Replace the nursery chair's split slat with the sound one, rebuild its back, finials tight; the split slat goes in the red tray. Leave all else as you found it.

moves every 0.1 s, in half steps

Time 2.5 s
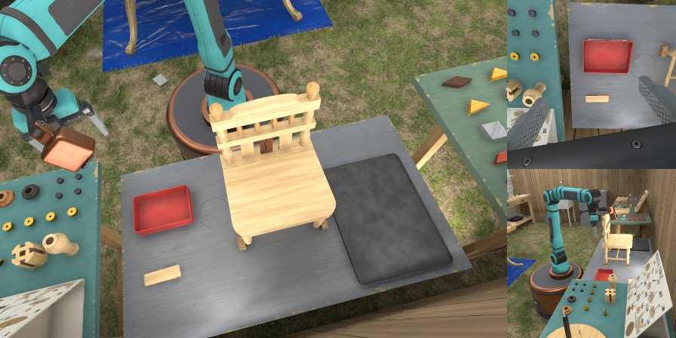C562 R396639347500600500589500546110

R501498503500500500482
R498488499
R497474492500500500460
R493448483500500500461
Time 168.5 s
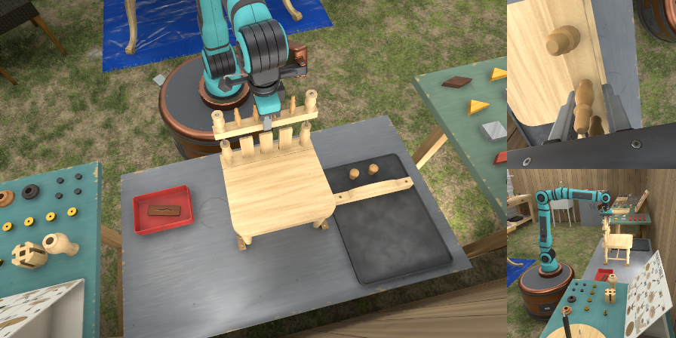C562 R502658370500600500477500597027

R499546504
R499534504
R500522502
R498516501
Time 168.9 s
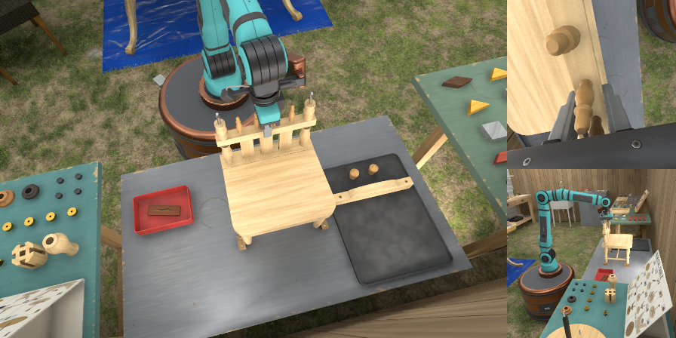C562 R502665370500600500478500597027

R498510501
R497510503
R499508504
R499510504
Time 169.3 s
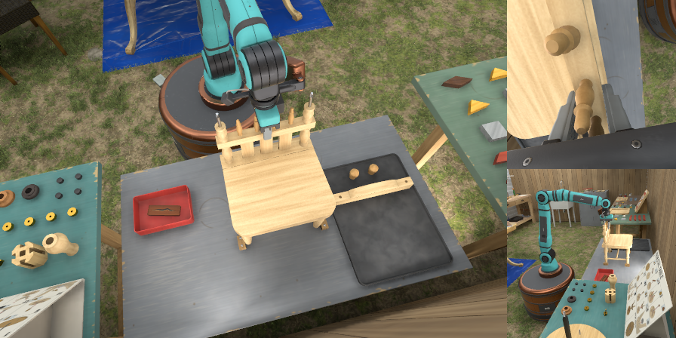C562 R502668370500600500478500597027

R500506502500500500500
hold
hold
R500496502
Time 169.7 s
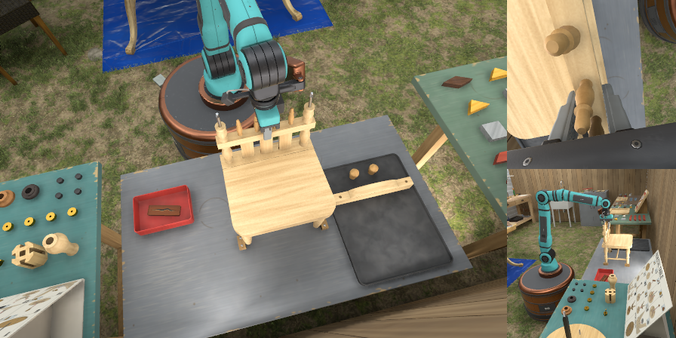C562 R502668370500600500478500597027

hold
hold
hold
hold
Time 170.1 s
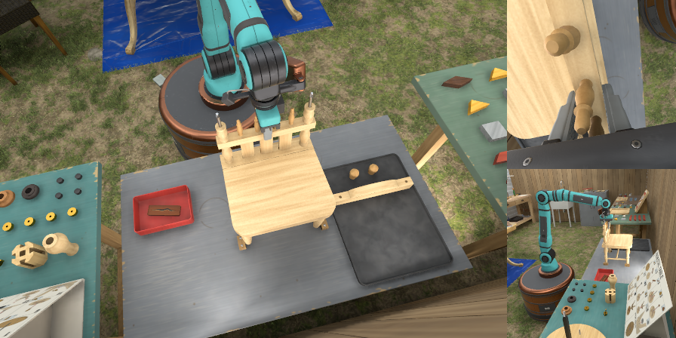C562 R502668370500600500478500597027

R498498501500500500517
hold
hold
hold
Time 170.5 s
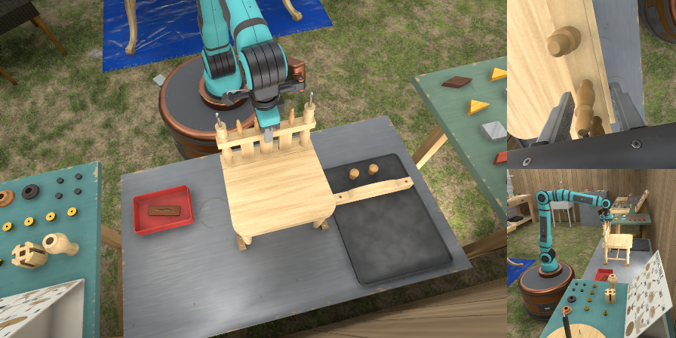C562 R502668369500600500478500597044

hold
hold
R499478504
R499456504
R504416501
